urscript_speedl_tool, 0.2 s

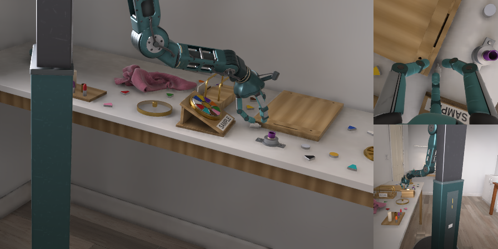R 300 722 1875, 42 91 4, -47 26 -84, 30, tips 0 -24 153, 21 12 152, -19 11 152. Base. Camera 761, 3 38 92, 100 -9 0

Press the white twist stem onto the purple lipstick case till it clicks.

speedl(in_tool([0.004, 0.002, -0.001, 0.00, 0.00, 0.00]), a=5)
rq_move(191)
set_thumb([0.000, 0.000, 0.000])
set_index([0.000, 0.000, 0.000])
set_middle([-0.005, 0.000, 0.000])
set_base([0.000, 0.000, 0.00])
